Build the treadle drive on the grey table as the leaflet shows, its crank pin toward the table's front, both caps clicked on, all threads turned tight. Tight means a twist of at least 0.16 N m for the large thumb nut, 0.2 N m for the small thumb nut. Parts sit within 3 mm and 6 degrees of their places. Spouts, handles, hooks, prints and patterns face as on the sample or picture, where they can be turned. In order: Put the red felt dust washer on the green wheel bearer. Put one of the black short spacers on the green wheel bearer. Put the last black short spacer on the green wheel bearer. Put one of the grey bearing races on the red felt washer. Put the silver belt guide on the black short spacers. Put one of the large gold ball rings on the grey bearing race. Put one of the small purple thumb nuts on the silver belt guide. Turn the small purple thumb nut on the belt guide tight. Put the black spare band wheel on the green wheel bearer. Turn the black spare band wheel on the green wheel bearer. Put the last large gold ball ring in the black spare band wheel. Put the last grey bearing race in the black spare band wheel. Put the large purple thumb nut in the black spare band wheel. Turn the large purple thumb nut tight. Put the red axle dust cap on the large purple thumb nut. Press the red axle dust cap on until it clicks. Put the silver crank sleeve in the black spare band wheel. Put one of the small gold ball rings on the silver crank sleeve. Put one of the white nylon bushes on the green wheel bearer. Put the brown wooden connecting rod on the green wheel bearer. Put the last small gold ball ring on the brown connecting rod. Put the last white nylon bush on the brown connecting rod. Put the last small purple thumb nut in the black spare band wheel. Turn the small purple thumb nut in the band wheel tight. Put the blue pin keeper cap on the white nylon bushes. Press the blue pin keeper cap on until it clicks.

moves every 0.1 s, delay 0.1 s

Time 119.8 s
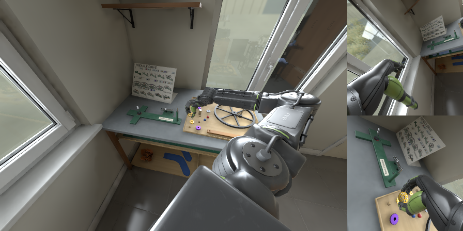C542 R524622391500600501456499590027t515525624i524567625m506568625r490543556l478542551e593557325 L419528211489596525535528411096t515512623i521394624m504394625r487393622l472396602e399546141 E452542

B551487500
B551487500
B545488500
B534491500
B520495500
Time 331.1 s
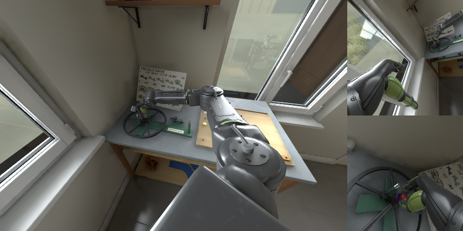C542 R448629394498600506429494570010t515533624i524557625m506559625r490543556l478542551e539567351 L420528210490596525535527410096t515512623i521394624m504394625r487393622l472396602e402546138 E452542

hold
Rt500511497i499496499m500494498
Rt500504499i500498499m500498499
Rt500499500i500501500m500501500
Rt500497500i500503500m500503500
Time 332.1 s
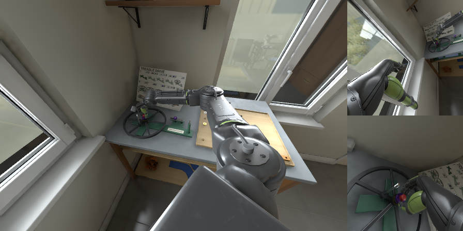C542 R448629394498600506429494570025t515527625i524566625m506567625r490542559l478541554e539567351 L420528210490596525535527410096t515512623i521394624m504394625r487393622l472396602e402546138 E452542

Rl500500503
R500498499r500500502l500500502
R501494499r500500502
R501489499500500501500r500500502
R502489499500500502500r500500502l501500501
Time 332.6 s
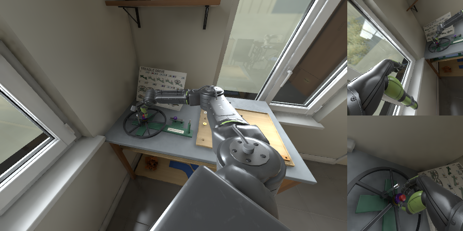C542 R448627394497600506429494570025t515527625i524567625m506567625r490541564l478540558e539567351 L420528210490596525535527410096t515512623i521394624m504394625r487393622l472396602e402546138 E452542

R502492498500500503500
hold
R501498499500500501500l500499501
hold
hold
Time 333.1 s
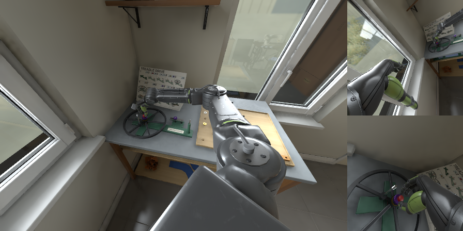C542 R448624393494600506429491570025t515527625i524567625m506567625r490541565l478539560e541566351 L420528210490596525535527410096t515512623i521394624m504394625r487393622l472396602e402546138 E452542

Rt500506500i500495500m500495500r500500501
hold
Ri500495500m500495500
Rt500505500i499495500m500495500
Rt500505500i500495500m500495500
Rt500501500i500499500m500499500
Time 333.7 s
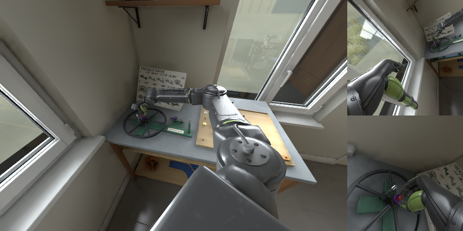C542 R448624393494600506429492570011t515534625i524560626m506560625r490541566l478539560e541566351 L420528210490596525535527410096t515512623i521394624m504394625r487393622l472396602e402546138 E452542

Rt500510497i499495499m500495498r500500499l500500499
Rt500501500i500499500m500499500r500499500l501500500
Rt500509497i499495498m500495498r500500499l501500499
Rt501513495i499493497m499493497r500500497l501500497
Rt500498500i500501500m500501500r499500500l500500501
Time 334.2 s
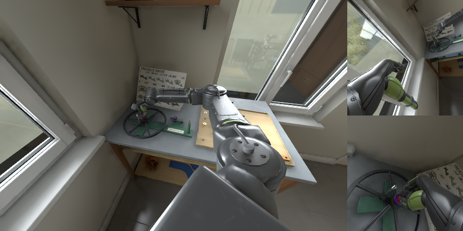C542 R448624393494600506429492570000t515541623i523555624m506555624r490540566l479539559e541566351 L420528210490596525535527410096t515512623i521394624m504394625r487393622l472396602e402546138 E452542

Rt500501500i500500501m499500500r500500499l500501500
Rt500497501i500501501m500502501r500501498l500501499
Rt500501500i500499500m500499500r500500497
Rt500495502i500501501m501502502r500500502l500500501
Rr500500502
R501500500m500501501r500500502
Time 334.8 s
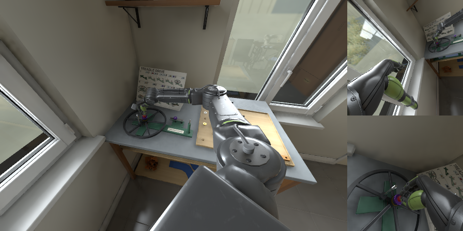C542 R448624393494600506429492570000t515542623i523555625m506555624r490540563l479540557e541566351 L420528210490596525535527410096t515512623i521394624m504394625r487393622l472396602e402546138 E452542

R501501500r500500501
R501503500
R501504500
R502504499
R503506498500499500500m500501500
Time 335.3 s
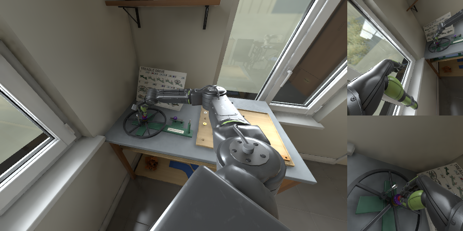C542 R448626394494600506429491570003t515538624i523556626m506555625r490540566l478540559e541567351 L420528210490596525535527410096t515512623i521394624m504394625r487393622l472396602e402546138 E452542

R503507497
R503507497
R502507498
Rm501499502
hold
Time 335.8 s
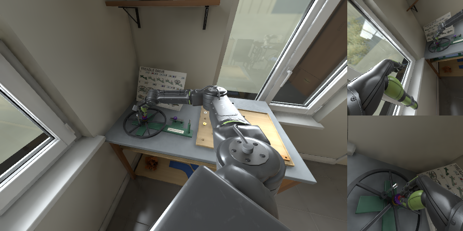C542 R448626394493599507429490569004t515538625i523556626m506557624r490540566l478540559e542567351 L420528210490596525535527410096t515512623i521394624m504394625r487393622l472396602e401546138 E452542

hold
R503510497
R503512496
R504515495
R504517495498500499500
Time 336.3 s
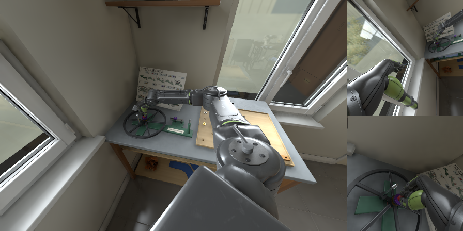C542 R448626394492599508429489569004t515538625i523556626m507556625r490540566l478540559e542568351 L420528210490596525535527410096t515512623i521394624m504394625r487393622l472396602e401546138 E452542

R504517495497500501500m500499502
R504516495497500503500
R504516494500500501500m499499502
R503516493502500498500
R502516494501500494500
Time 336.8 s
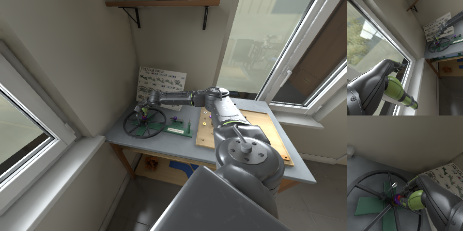C542 R449626394487599510430484569004t515538624i523556626m506557625r490540566l478540559e544568351 L420528210490596525535527410096t515512623i521394624m504394625r487393622l472396602e401546138 E452542

R501516495499500492500
R502516497495500494500m501497501
R502515498492500496500
R501510498493499498500m501497501
R500505498497499499500m500497501
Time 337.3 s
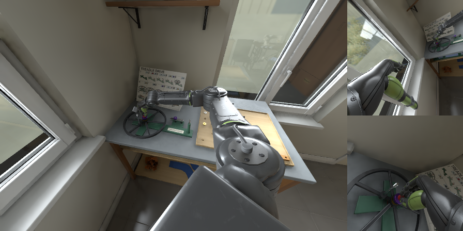C542 R449626394493599509429489570004t515538625i523556626m506557625r490540566l479540559e542568351 L420529210490596525535527410096t515512623i521394624m504394625r487393622l472396602e401546139 E452542

R500502499e498497501
R500499500498500499500e498495501
R499498501495500496500
R498497501493500494500
R499498500495500496500m501500500
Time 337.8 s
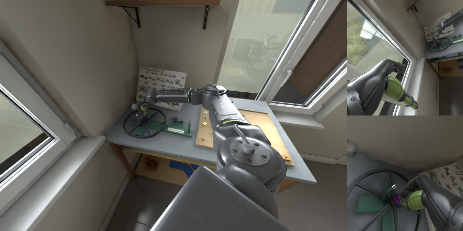C542 R448625394496600504428494570003t515538625i523556626m506554626r490540566l479540559e540566351 L420528210490596525535527410096t515512623i521394624m504394625r487393622l472396602e401546138 E452542

Rm501501500
Rm500502499
hold
hold
Rt500493500i500507500m500508500
